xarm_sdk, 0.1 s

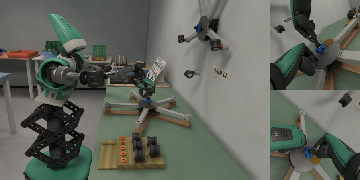R 669 -117 152, 1 0 -100, 100 2 1, 0, tips 16 42 124, 16 57 126, 7 43 74, -10 40 65, -21 39 60. L 668 -61 91, 25 -32 -92, -67 63 -40, 0, tips 21 -44 80, 17 -47 124, 6 -44 74, -10 -40 66, -22 -39 60. Base. Camera 451 -1355 590, 9 95 -31, 100 -7 6
right.set_servo_cartesian([668.6, -117.5, 152.2, 179.6, -0.1, 91.0])
right.set_gripper_position(0)
right.move_thumb(16.0, 42.2, 124.5)
right.move_index(16.1, 56.9, 125.7)
right.move_middle(6.7, 43.5, 73.8)
right.move_ring(-9.8, 40.3, 65.4)
right.move_little(-21.0, 38.7, 59.6)
left.set_servo_cartesian([667.9, -61.1, 91.4, -156.4, -3.2, -134.8])
left.set_gripper_position(0)
left.move_thumb(21.3, -43.7, 80.5)
left.move_index(17.4, -47.2, 124.2)
left.move_middle(6.0, -43.6, 74.2)
left.move_ring(-9.7, -39.8, 66.4)
left.move_little(-22.3, -39.1, 60.1)
base.move(0.0, 0.0, 0.0)

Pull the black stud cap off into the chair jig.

right.set_servo_cartesian([670.6, -117.8, 150.5, 179.8, -0.1, 91.0])
right.move_thumb(14.5, 43.0, 124.1)
right.move_index(16.1, 50.9, 125.7)
right.move_middle(6.7, 43.7, 74.5)
right.move_ring(-9.9, 40.4, 66.0)
right.move_little(-20.7, 38.8, 60.1)
left.set_servo_cartesian([668.7, -59.1, 74.6, -158.0, -3.2, -134.5])
left.move_thumb(20.7, -44.6, 80.5)
left.move_index(17.2, -48.3, 124.4)
left.move_middle(6.6, -43.9, 74.4)
left.move_ring(-9.7, -40.2, 66.8)
left.move_little(-22.1, -38.2, 60.3)
base.move(-0.2, 0.1, 0.0)
